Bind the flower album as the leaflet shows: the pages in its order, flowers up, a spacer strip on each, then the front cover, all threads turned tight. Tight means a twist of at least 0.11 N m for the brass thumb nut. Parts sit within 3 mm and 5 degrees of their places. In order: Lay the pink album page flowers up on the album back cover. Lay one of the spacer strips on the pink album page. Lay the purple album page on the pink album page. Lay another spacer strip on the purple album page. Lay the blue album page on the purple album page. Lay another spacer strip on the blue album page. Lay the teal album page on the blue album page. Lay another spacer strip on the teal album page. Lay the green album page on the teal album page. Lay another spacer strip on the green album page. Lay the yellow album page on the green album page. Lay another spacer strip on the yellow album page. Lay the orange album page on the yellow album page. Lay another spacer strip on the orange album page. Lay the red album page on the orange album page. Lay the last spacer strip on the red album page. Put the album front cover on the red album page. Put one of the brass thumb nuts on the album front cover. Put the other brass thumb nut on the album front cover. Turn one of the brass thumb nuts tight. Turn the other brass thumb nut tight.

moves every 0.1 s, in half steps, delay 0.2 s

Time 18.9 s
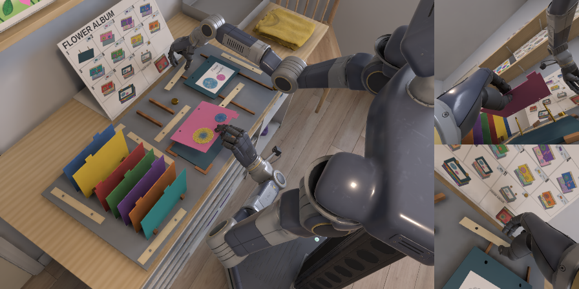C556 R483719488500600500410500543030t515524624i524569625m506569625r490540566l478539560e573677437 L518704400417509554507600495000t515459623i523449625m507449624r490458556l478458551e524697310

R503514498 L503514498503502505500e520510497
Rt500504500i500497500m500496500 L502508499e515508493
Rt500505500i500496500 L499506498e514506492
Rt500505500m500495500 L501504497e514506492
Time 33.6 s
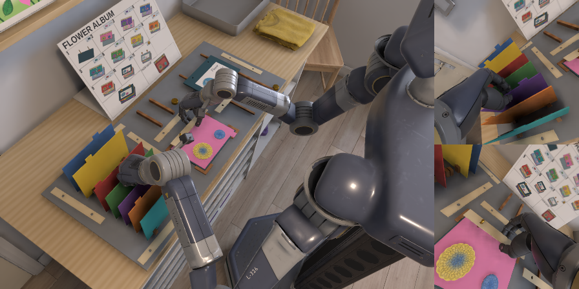C556 R497719419507600496411508546018t515529625i524564625m506562625r490542557l478542552e587699412 L465696351499600500585500447000t515459623i523448625m507448624r490459557l478458551e514672267

R503514501t500502500i500499500m500499500
Rt500499500i500501500m500501500 Lr500499499
R503500501t500498500i500502500m500502500
Rt500497500i500504500m500503500
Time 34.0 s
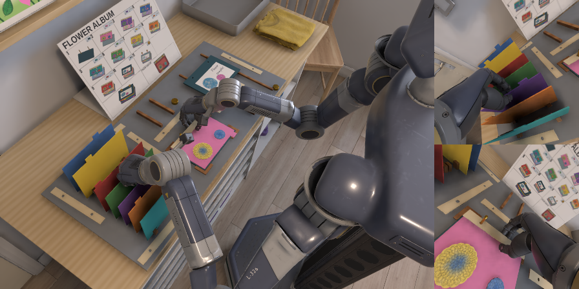C556 R497723419502600499412502547019t515528625i524564625m506562625r490542557l478542552e592701410 L465696351499600500585500447000t515459623i523448625m507448624r490458556l478458551e514672267

Rt500496500i500505500m500504500
Rt500496499i500503500m500505500r500498503l500499502
Rt500498499r500498504l501497503
Rt500500499r500497504l501498504
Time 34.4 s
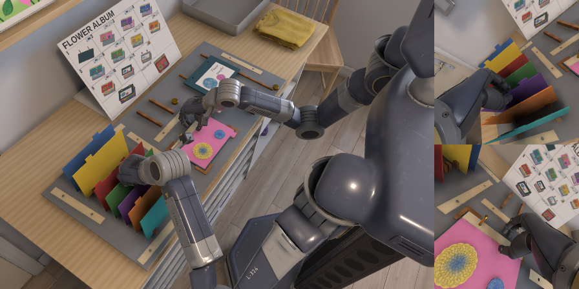C556 R497723419502600499412502547028t515525625i524569625m506566625r490542557l478541552e592701410 L465696351499600500585500447000t515459623i523448625m507448624r490457556l478458550e514672267

Rr500498503l501498503
Rr500500502l500500502
Rr500500502l500500502
Rr500500502 L503496501
Rr500500502l500500502 L503482501
